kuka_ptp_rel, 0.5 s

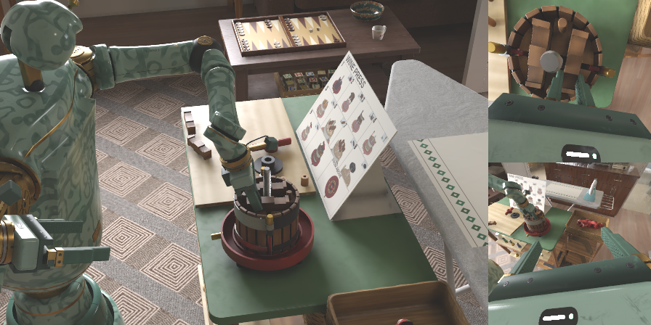R joints 8 56 78 136 -105 121 -53, 298 -378 451, 77 51 -38, 61 -75 26, 110. L joints 99 25 -98 104 -141 99 60, 521 79 159, 31 5 -95, 15 -99 0, 23. Torso joints 282. Base. Camera 636 -1128 1172, -9 80 -60, 100 10 -3

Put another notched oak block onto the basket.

L: PTP_REL {A1 -0.01, A2 0.08, A3 -0.06, A4 0.18, A5 -0.15, A6 -0.04, A7 0.09}
L: GRIP(37.9)
